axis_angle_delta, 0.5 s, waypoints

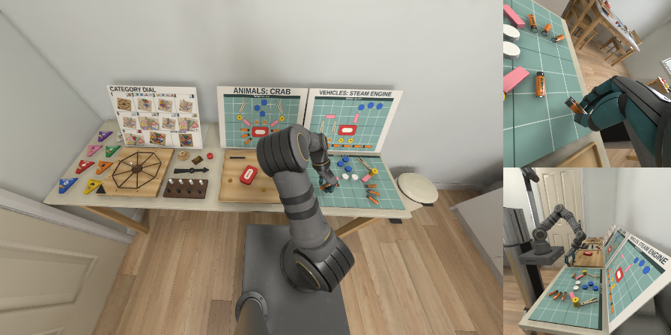R 352 -130 65, 0 0 -100, -76 -65 0, 9, tips 13 28 104, 17 49 105, 4 49 105. Base. Camera 11 162 700, 56 2 -83, 4 -100 0

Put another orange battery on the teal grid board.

position: 0.4 -6.6 -2.5; rotation: 0.01 -0.01 -1.00 22.1; gripper: 0.0; thumb: 0.1 1.3 -0.5; index: 0.0 -0.8 -0.2; middle: 0.0 -0.5 -0.2
